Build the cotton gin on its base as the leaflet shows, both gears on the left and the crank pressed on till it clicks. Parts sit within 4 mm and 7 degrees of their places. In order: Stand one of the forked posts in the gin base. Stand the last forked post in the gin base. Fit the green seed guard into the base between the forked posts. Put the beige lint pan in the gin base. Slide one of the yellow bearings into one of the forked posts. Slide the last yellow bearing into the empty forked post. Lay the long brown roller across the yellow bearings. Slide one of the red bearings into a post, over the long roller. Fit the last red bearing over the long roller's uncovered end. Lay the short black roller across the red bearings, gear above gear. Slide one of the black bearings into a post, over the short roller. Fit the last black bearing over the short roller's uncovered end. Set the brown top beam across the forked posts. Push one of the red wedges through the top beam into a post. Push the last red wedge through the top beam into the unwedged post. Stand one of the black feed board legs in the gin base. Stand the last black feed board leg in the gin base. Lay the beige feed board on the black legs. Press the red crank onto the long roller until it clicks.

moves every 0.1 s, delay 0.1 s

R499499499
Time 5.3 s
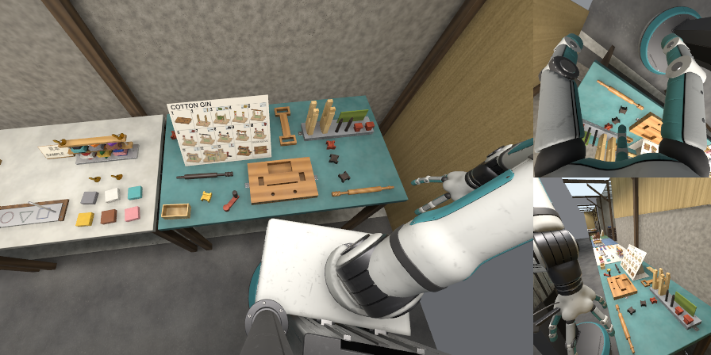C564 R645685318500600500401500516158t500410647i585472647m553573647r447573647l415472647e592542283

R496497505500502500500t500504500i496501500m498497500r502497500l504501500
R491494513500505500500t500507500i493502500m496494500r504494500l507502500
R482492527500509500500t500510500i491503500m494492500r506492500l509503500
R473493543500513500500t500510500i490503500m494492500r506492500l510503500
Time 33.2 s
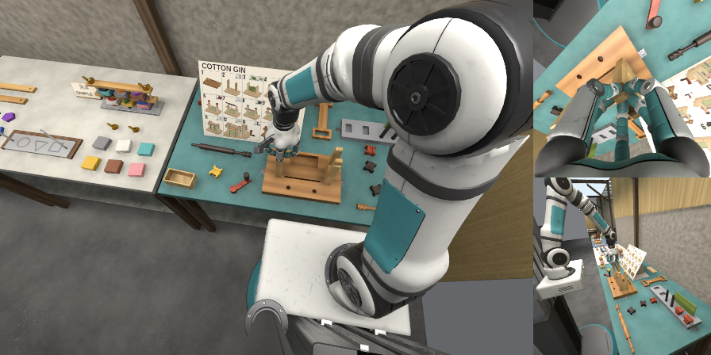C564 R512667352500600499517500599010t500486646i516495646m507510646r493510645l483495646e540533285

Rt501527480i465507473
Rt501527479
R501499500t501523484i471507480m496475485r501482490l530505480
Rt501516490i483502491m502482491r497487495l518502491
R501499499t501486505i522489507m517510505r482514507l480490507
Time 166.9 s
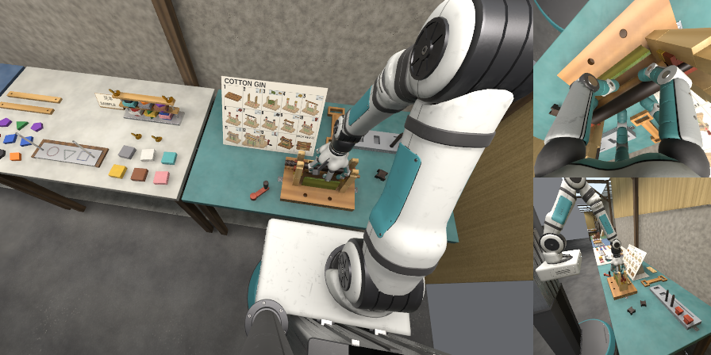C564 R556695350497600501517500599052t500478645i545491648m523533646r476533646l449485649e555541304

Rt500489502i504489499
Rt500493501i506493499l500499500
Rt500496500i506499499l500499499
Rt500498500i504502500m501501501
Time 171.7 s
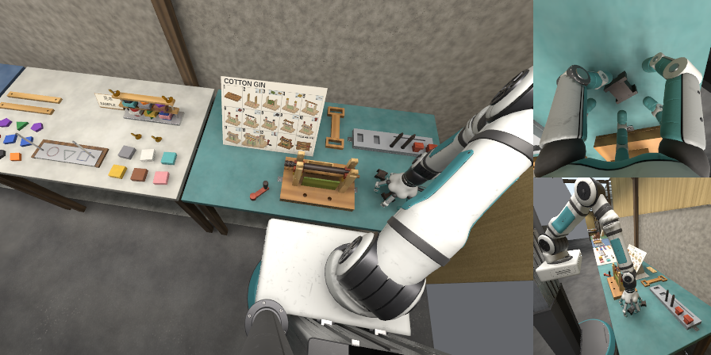C564 R626724336500600500402500481068t500463647i555482647m526536647r473537647l448484647e601567310

R500501499
hold
R499499499
Rt500505501i496502500m497496500r503496500l502500499
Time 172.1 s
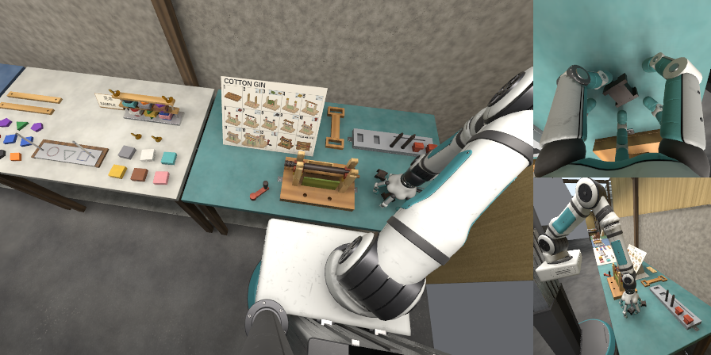C564 R626726336500600500402500481068t500463647i555482647m526536647r473537647l448484647e602568310

Rm498497501r502497501l502500500
Rt500506501m498497501r502497501l501500500
Rt500508499m498497501r502497501
Rt500507499i499500500m497497501r503496501
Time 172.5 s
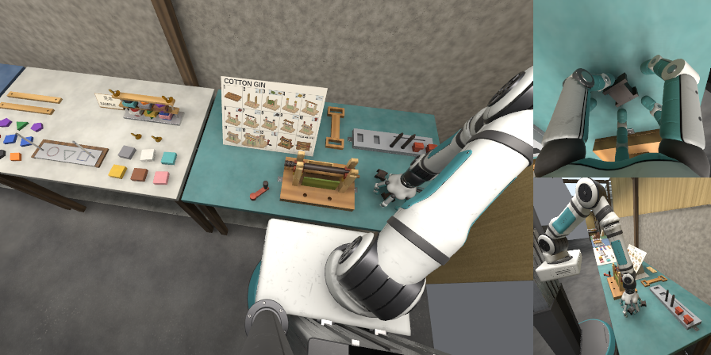C564 R626726336500600500402500481060t500469648i551484647m524533648r475534648l449484647e602568311

Rm497496500r503496500
Rm497496500r503495500
Rt500501500m496495499r504495499
Rm496495499r504495499
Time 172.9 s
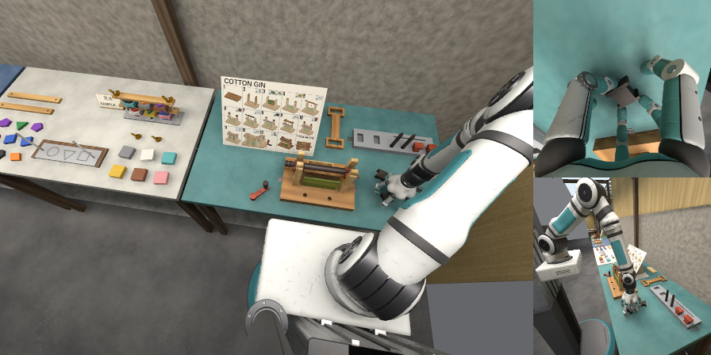C564 R626726336500600500402500481048t500475647i551484647m521529648r479529648l449484647e602568311

Rm496495499r504495499
Rm497495499r504495499
Rt500502500m497495499r504495499
Rt500503499m497494499r504494498
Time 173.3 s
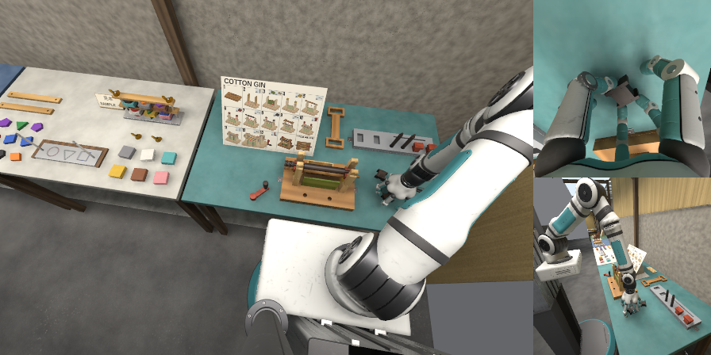C564 R626726336500600500402500481042t500474647i551484647m518525648r482525648l449484647e602568311

R500498499t500505498m497494498r504493497
R500491499t500506497m497493498r503492497
R500483499t500508496m496492497r503492497
R500474500t500509496
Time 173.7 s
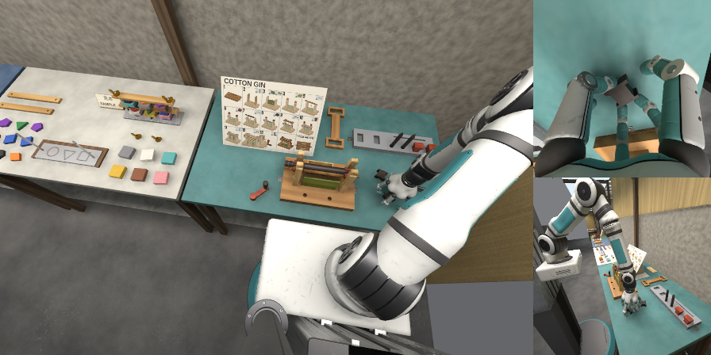C564 R626724336500600500402500481039t500474647i551484647m517523647r484523647l449484647e601567310

R499469499
R499474499
R499484499
R500493500
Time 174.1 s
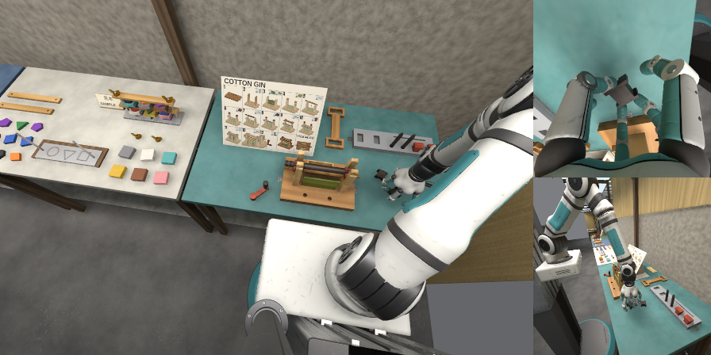C564 R626712336500600500402500481038t500474647i551483647m516523647r484522647l449484647e597558305

hold
hold
hold
R499489499500501500500
R497476500
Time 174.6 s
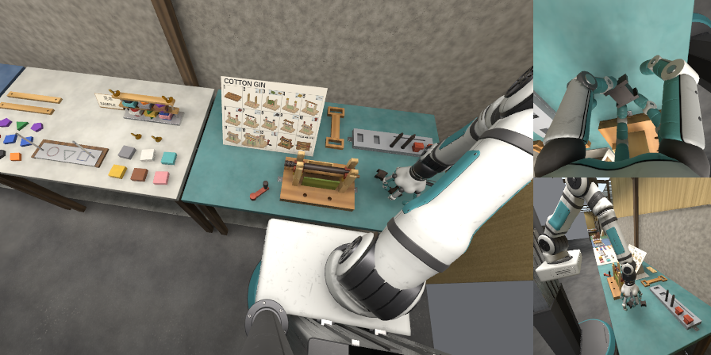C564 R626712337500600500402500481038t500474647i551483647m516523647r484522647l449484647e596557304

R490460502500502500500
R481448503500504500500
R471445506500506500500
R463450508500507500500
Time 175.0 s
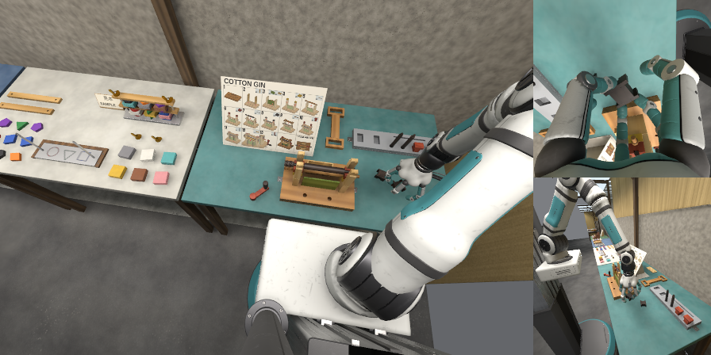C564 R621695338500600500401500485038t500474647i551483647m516523647r484522647l449484647e586546297

R457456511499508500500
R453461512499510500500
R448469513500511500500
R446477513500511501500
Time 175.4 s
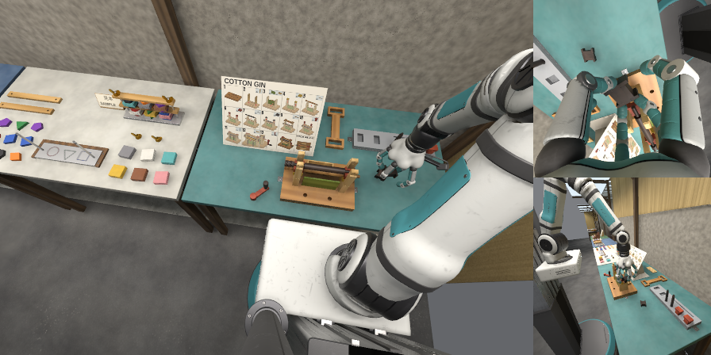C564 R603675342501600499400501498038t500474647i551483647m516523647r484522647l449484647e569534287

R451489512500510501500
R459500510500508501500
R474507507500505501500
R489510503500503501500
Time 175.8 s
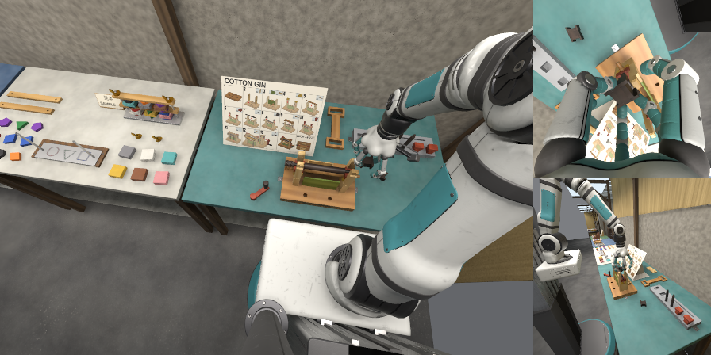C564 R582670348502600499401502513038t500474647i551483647m516523647r484522647l449484647e560532283

R497507500
R500503499
hold
R500500499
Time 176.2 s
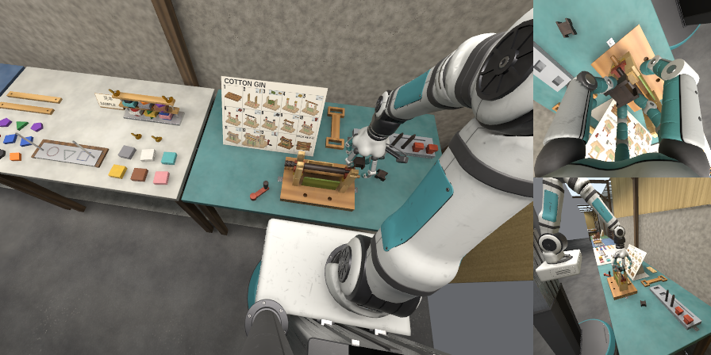C564 R579673349501600499401501516038t500474647i551483647m516523647r484522647l449484647e560533286

hold
hold
R501499499
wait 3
R501499499
hold
hold
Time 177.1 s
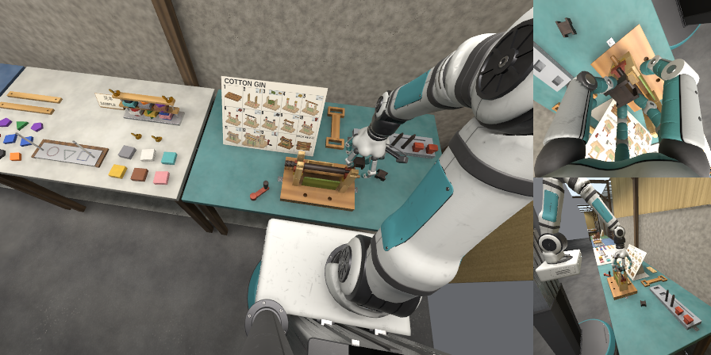C564 R579673349501600499401501515038t500474647i551483647m516523647r484522647l449484647e560533286

R500503499500500499500
R499507499500501498500
R499509499
R501511499
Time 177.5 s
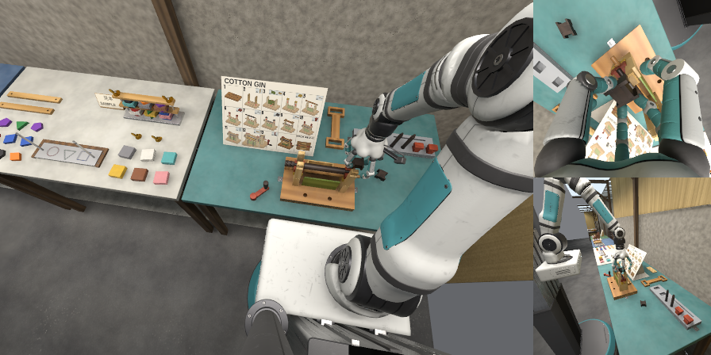C564 R578675349503600499401503516038t500474647i551483647m516523647r484522647l449484647e560533287

R501517499
R501522499
R500522499
R500517499500500500500
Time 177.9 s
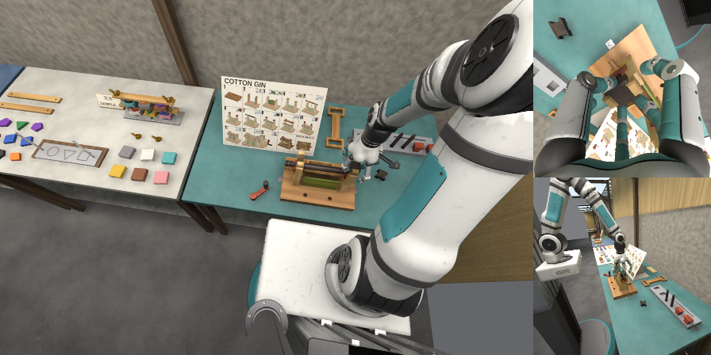C564 R578684349503600499401503516038t500474647i551483647m516523647r484522647l449484647e561536294

R500512499
R501508499
R501504498
hold
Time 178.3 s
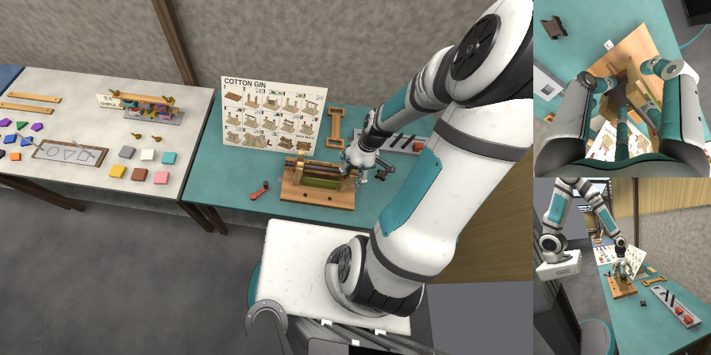C564 R578689349503600499401503516038t500474647i551483647m516523647r484522647l449484647e563539299

hold
hold
Rt500495499m502503500r498503500
hold
Rt500495498m502503499r498503499
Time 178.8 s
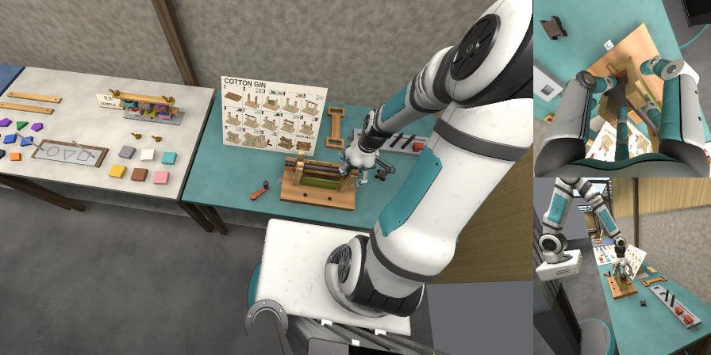C564 R578689349503600499401503516041t500472647i551483647m517523647r483523647l449484647e563539299

Rt500495499m502503499r498503499
Rt500491501m503504500r497503500
Rt500494501m503504500r497504500
Rt500497501m503504500r496505500
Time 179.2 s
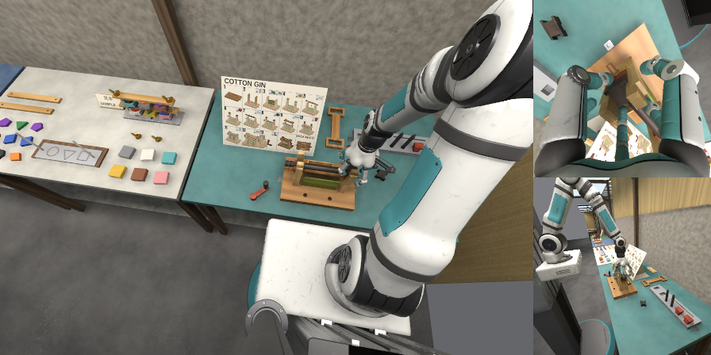C564 R578689349503600499401503516053t500464646i551483647m520527647r481527646l449484647e563539299

Rm503503500r497504500
Rt500501500
hold
hold
R500490499m500501500
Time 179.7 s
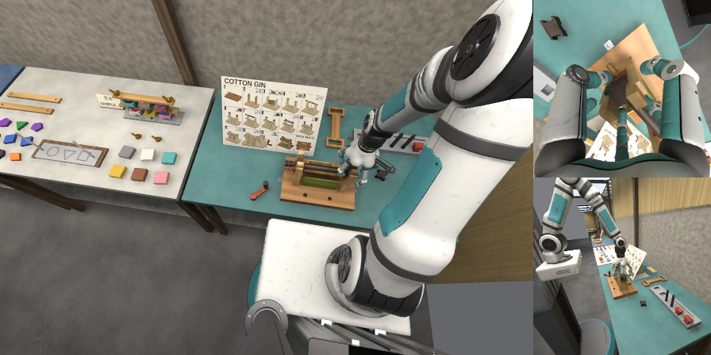C564 R578689349503600499401503516060t500463646i551483647m523531647r477531646l449484647e563539299

R501477499
R502461499500502500500
R505450500500506500500
R514453503500515500500
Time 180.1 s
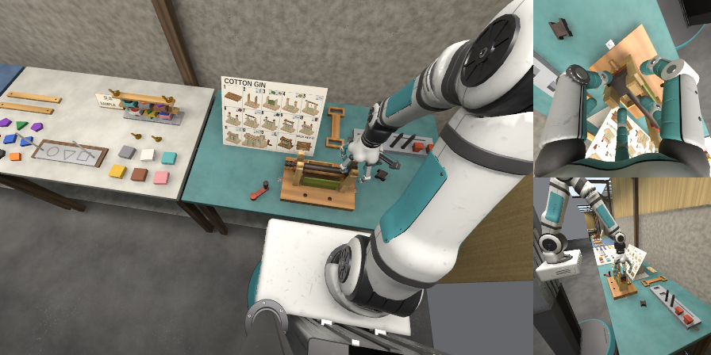C564 R579679349503600499402503518060t500463646i551483647m523531647r477531646l449484647e561535291

R523465506500526500500
R531485509501535500500
R535503511501540500500
R536517511501541500500
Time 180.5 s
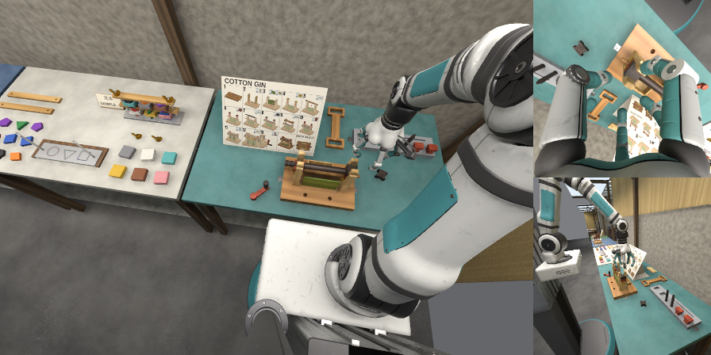C564 R588664352502600499415503552060t500463646i551483647m523531647r477531646l449484647e561532283

R536526510501541500500
R536533510501542500500
R535538510501542500500
R535542509501541500500
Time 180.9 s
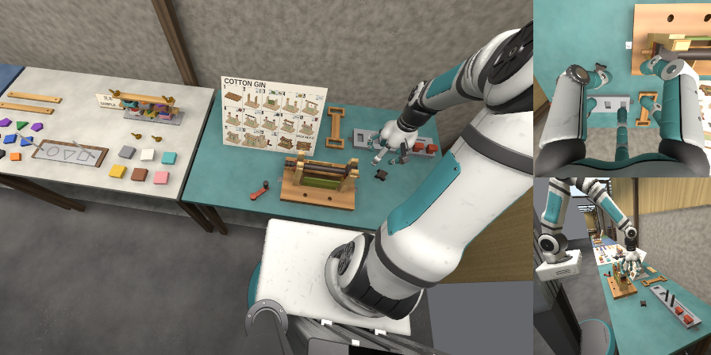C564 R603675357501600499463502593060t500463646i551483647m523531647r477531646l449484647e571539295

R534545509501540499500
R531546508501536499500
R526544507501531500500
R520539505501525500500
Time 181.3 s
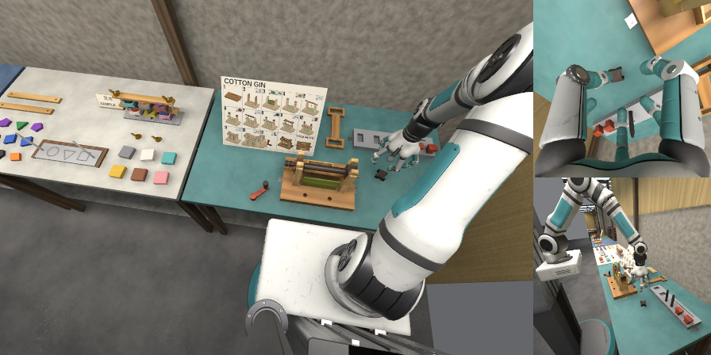C564 R618695361500600499522501597060t500463646i551483647m523532647r477531646l449484647e584553308

R514532503501517499500
R508522502501510499500
R503513501
R500506499500501500500
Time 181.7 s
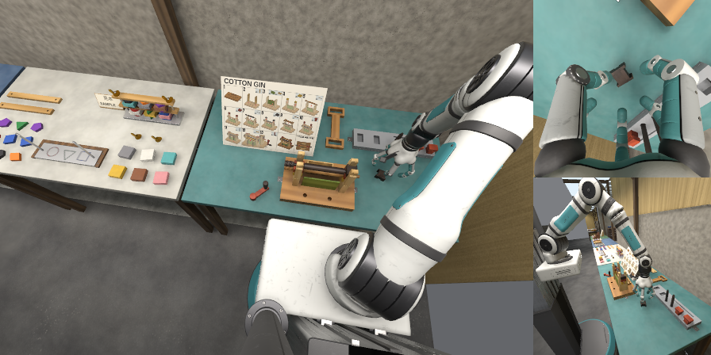C564 R625710363500600499549501587060t500463646i551483647m523532647r477531646l449484647e592564315

R500502499
hold
hold
hold
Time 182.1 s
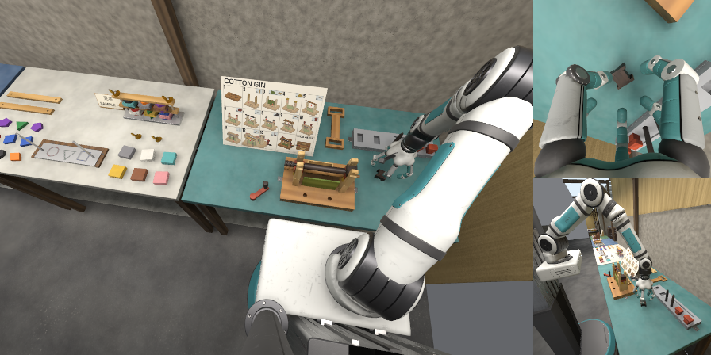C564 R625712363500600499550501587060t500463646i551483647m523531647r477531646l449484647e592566316

hold
hold
R499499500
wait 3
R499508498501500500500
R499519497
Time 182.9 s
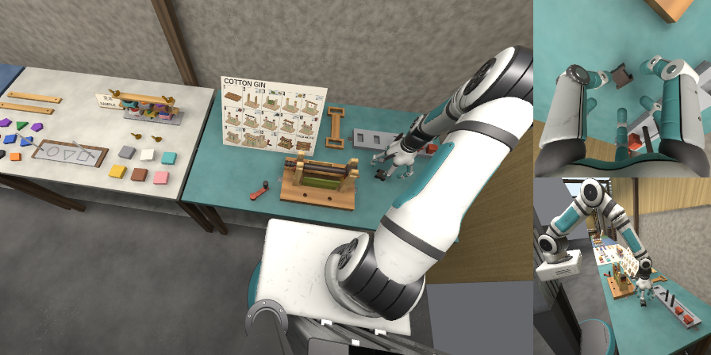C564 R625713363500600500550500587060t500463646i551483647m523532647r477531646l449484647e592566316

R500525498
R501526499
R500520499
R500512499
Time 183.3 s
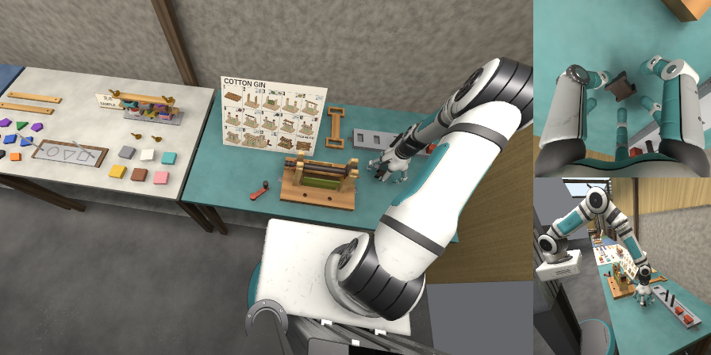C564 R625724363500600500550500587060t500463646i551483647m523532647r477531646l449484647e595573319

hold
R499500499
R499499499
hold
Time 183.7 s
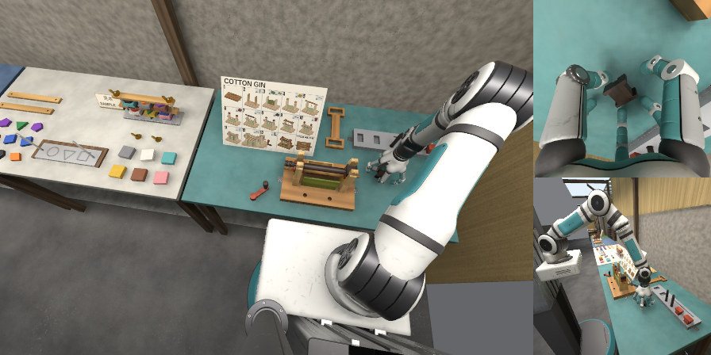C564 R625726363500600500550500587060t500463646i551483647m523532647r477531646l449484647e596575320

Rt500505502m498497501r502497501
hold
Rt500506501
Rt500509499m497496500r502497501
Rm497496500r503496500
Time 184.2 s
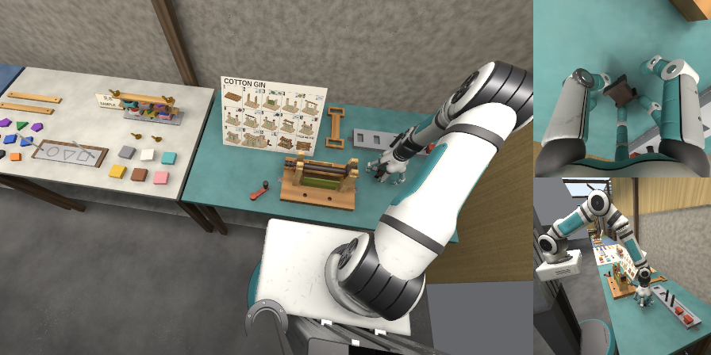C564 R625726363500600500550500587053t500468648i551483647m521529648r479529647l449484647e596575320

Rm497495500r503496500
Rm497495499r504495499
Rt500502499m496494498r504495499
Rt500503499m496494498r504495499
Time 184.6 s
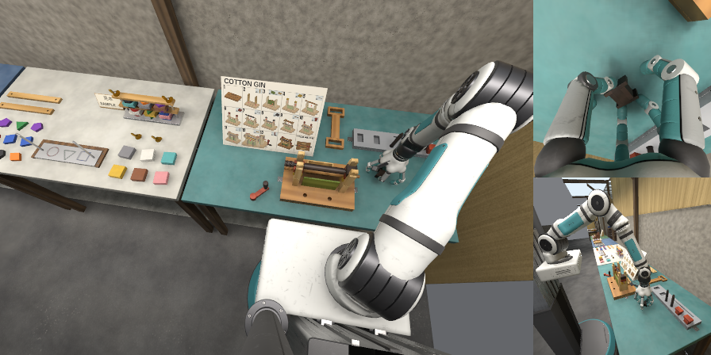C564 R625726363500600500550500587043t500474647i551483647m518525648r482525648l449484647e596575320

Rt500505497m496493497r504494498
Rt500507497m496493497r503493497
Rt500508496m496493497r503492497
Rt500510496r503492497
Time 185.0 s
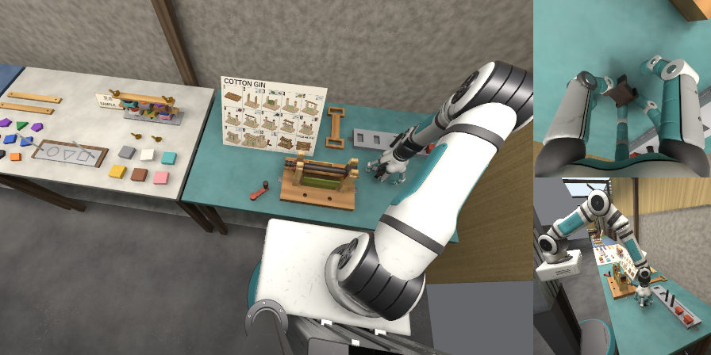C564 R625726363500600500550500587039t500474647i551483647m516523647r484523647l449484647e596575320

R500498499t500511495r503492497
R500491499
R500482499
R500473499
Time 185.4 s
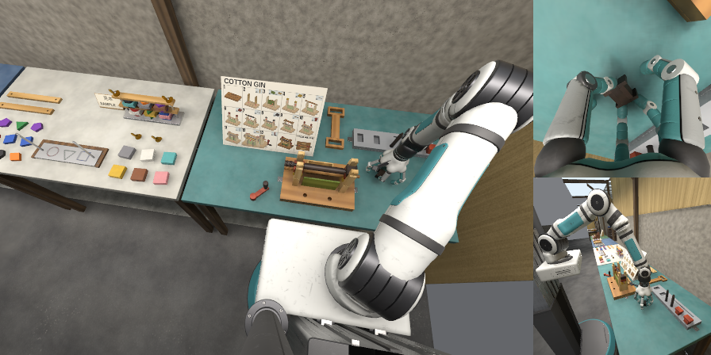C564 R625725363500600500550500587038t500474647i551483647m516523647r484523647l449484647e595574320

R500469499
R500475499
R499485499
R500493500
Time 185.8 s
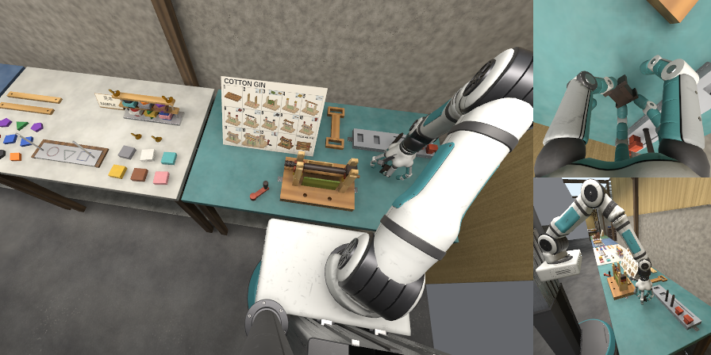C564 R625713363500600500550500587038t500474647i551483647m516523647r484523647l449484647e593566316

R500497500
hold
hold
R498488501500501499500
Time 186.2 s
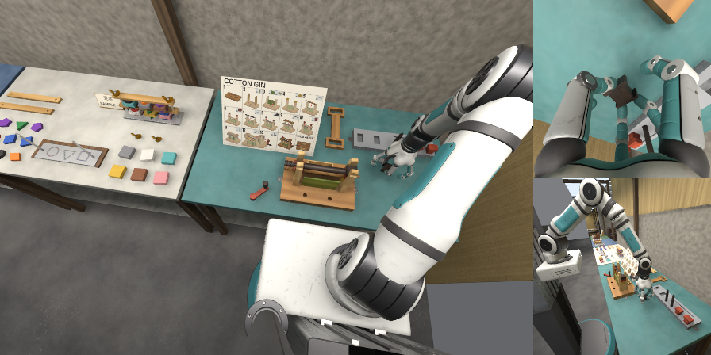C564 R625711363500600500550500587038t500474647i551483647m516523647r484523647l449484647e592565315

R494475504500502499500
R482462512500506500500
R470455520500511501500
R460457526500514501500
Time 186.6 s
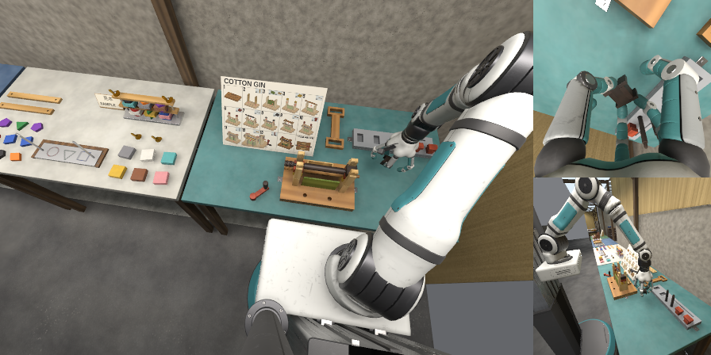C564 R620699367500600500556500583038t500474647i551483647m516523647r484523647l449484647e587558313

R453462527500516501500
R448466524500518501500
R445470520500520501500
R442473514500522501500
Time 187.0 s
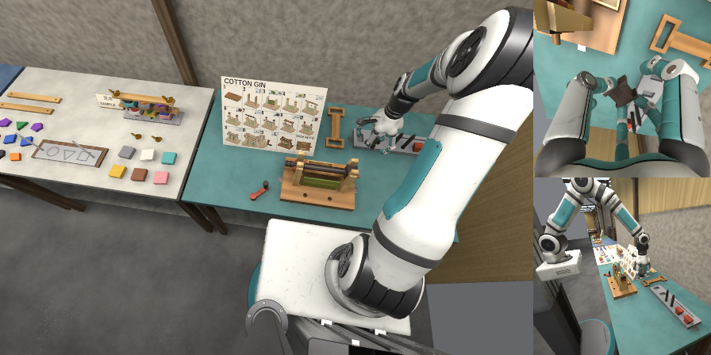C564 R598683378500600500575500566038t500474647i551483647m516523647r484523647l449484647e574550310

R440475507500523501500
R439478499501523501500
R439482491501523501500
R440485482500524502500
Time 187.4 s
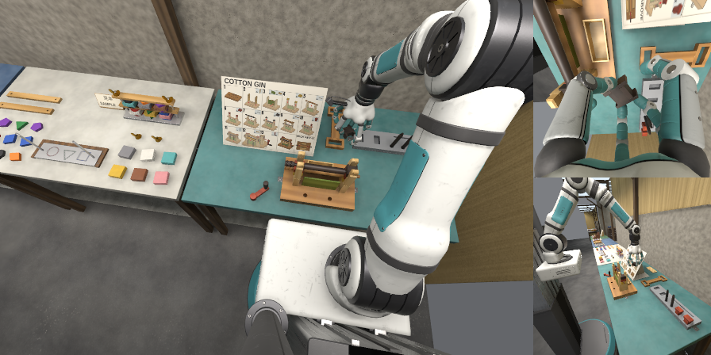C564 R571673381500600501593500536038t500474647i551483647m516523647r484523647l449484647e561543306

R442488474500523502500
R445492466500522501500
R449496462499521501500
R457501463499518502500
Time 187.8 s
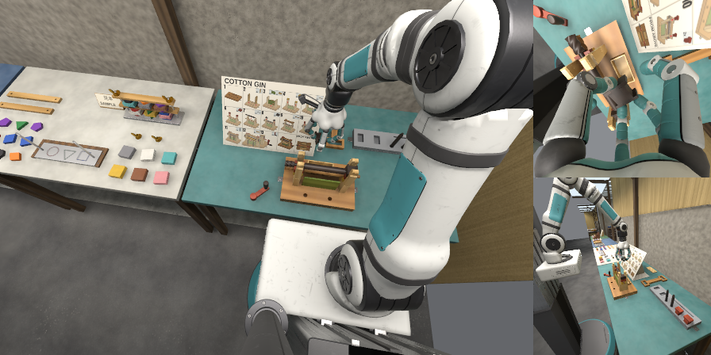C564 R546668369499600501600501502038t500474647i551483647m516523647r484523647l449484647e551536295

R467506467500514502500
R481508477500509501500
R491508488500504501500
R497506495
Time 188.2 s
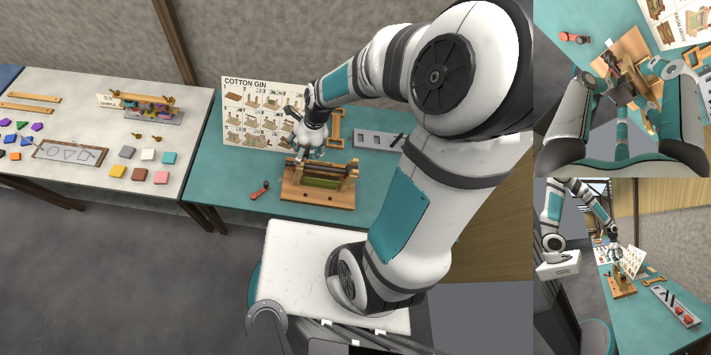C564 R533671357498600502599502484038t500474647i551483647m516523647r484523647l449484647e546533288

R500503498499501501500
hold
R501499499500500500500
R501499498
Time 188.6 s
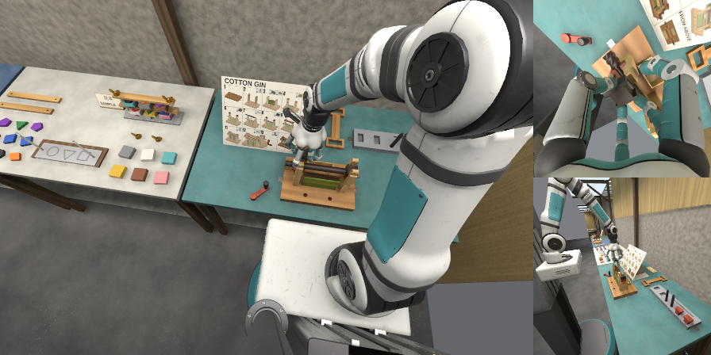C564 R532672356497600501598503482038t500474647i551483647m516523647r484523647l449484647e546534289

hold
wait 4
R502499499
hold
hold
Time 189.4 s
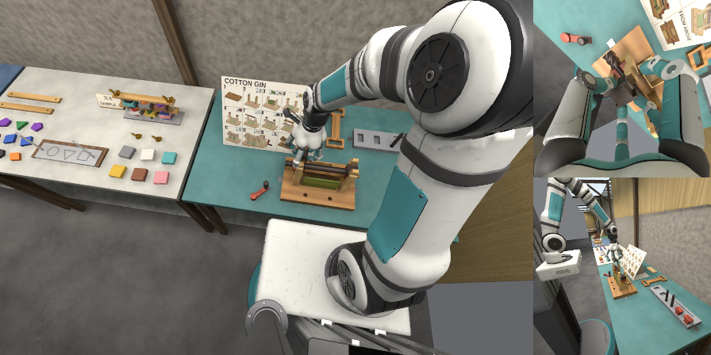C564 R532672356498600501598503483038t500474647i551483647m516523647r484523647l449484647e546533289

hold
R501503499500499499500
R501508499500498498500
R501509499
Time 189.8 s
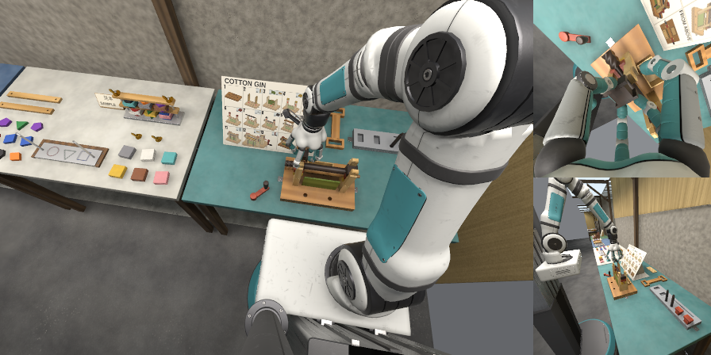C564 R532673356498600501599502483038t500474647i551483647m516523647r484523647l449484647e545534290

R501510499
R501516499
R500522499
R500522499
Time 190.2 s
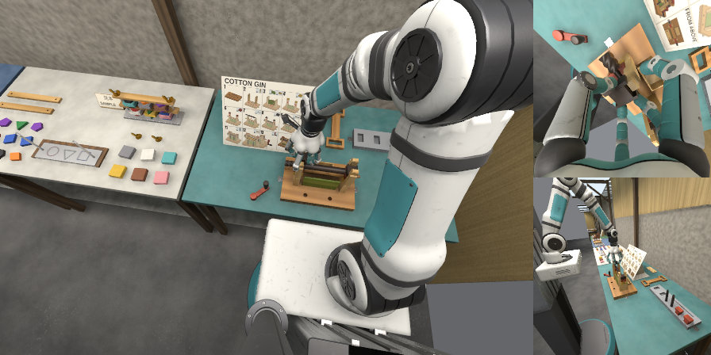C564 R533680357499600501599501484038t500474647i551483647m516523647r484523647l449484647e544536294

R501518499
R501513498
R501509498500500500500
hold
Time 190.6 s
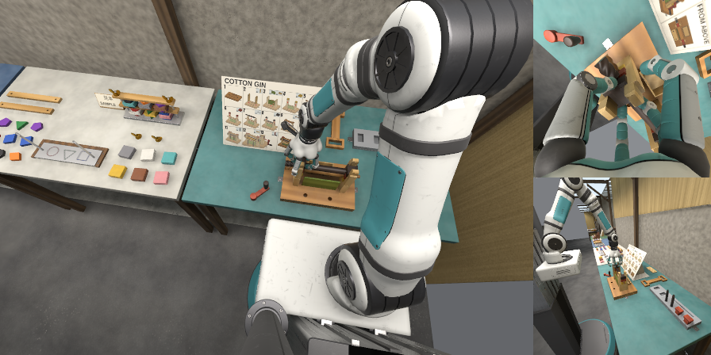C564 R532688356499600501599501484038t500474647i551483647m516523647r484523647l449484647e543540301

R501500499
R501499499t500502500m500498500r501498499
Rm500497499r502497499
Rt500494500m503502499r498503499
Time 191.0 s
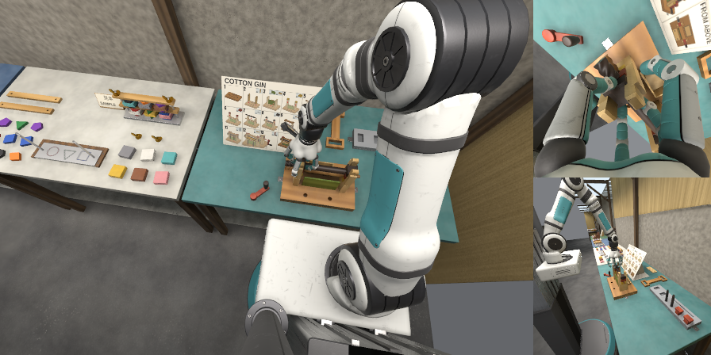C564 R533689356500600500599501484039t500474647i551483647m516523647r484523647l449484647e543540302

Rt500496498m504505501r496505501
Rt500496498m504507502r495506502
Rt500496499m504507502r495507502
Rt500497501m504505501r496505501
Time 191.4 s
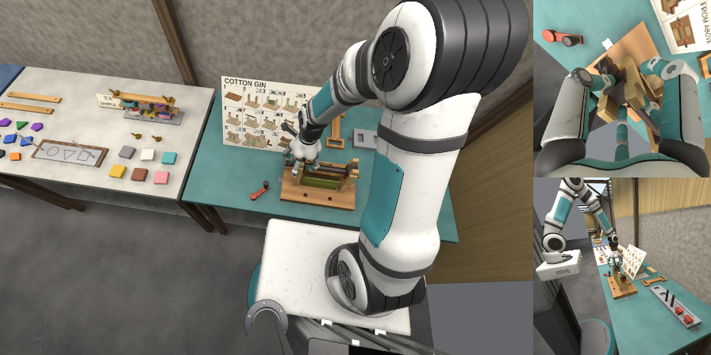C564 R533689356500600500599501484050t500469645i551483647m520528648r480528648l449484647e543540302

Rt500499501m504504500r497504500
Rm504504500r497504500
Rm503504500r497504500
Rm503505500r497504500
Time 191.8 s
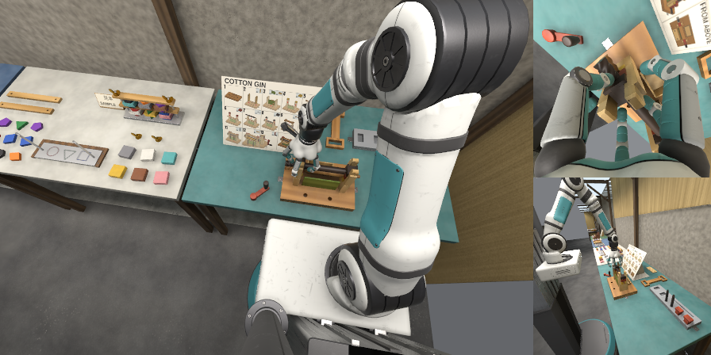C564 R532689356500600500599500484060t500467646i551483647m524533649r476533649l449484647e543540302

Rm503505500r497504500
Rm504505500r497504500
Rm504505500r497504500
Rm504505500r497504500
